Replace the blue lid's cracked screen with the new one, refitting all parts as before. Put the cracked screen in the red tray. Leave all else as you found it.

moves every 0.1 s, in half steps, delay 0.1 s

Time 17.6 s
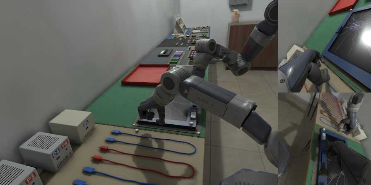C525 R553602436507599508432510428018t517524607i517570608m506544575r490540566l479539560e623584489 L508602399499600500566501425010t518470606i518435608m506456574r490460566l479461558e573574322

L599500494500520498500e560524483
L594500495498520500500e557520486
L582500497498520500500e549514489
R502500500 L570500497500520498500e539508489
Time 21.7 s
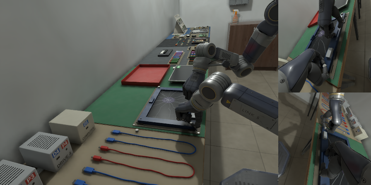C525 R553606436506600507432509428018t517524607i517569606m506544575r490540566l479539560e626586487 L537608397500600500543500410001t518465606i518442608m507456568r490460561l479460554e594581317

Ri499503504 L502494500i502509494m500500497r500499498l500499498
L502494500
Ri499505505
Li502510494m500499498r500499498l500499499
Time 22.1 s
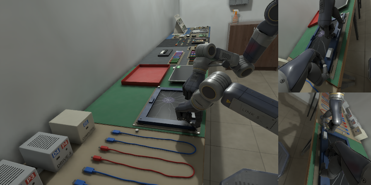C525 R553606436505600506431508428017t517524607i517568605m506544574r490540566l479539560e627586487 L537608397500600500543500410001t518465606i518442608m507456564r490459558l479459552e594581317

Ri498506506
Lt500490495i502511493r499499499
Ri498507506 Lt501485492i503515490r499498500
Ri498507506 Lt502483491i504517488
R506518501i498508506 Lt502483490i504518487r500499499
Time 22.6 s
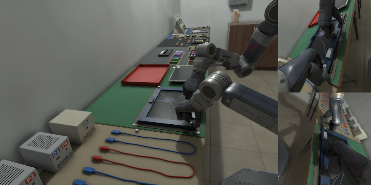C525 R553606436505600506431508428017t517524607i517569606m506544575r490540566l479539560e627586487 L537608397500600500543500410001t517465606i518442609m507455562r490457556l478458551e594581317

R506520501 L502496500
R504522501
Ri498509506
L502494500
Ri498510507 L502488500
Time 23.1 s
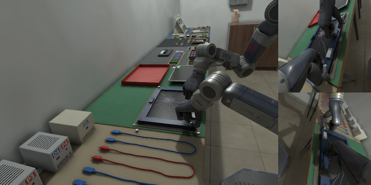C525 R553606436505600506431507428017t517524607i517568606m506544574r490540566l479539560e627587487 L537608397500600500543500410001t517465606i519442609m507455562r490457556l478458551e594581317

Ri498511507 L502486500
hold
Ri498511507
R504524501i497512507
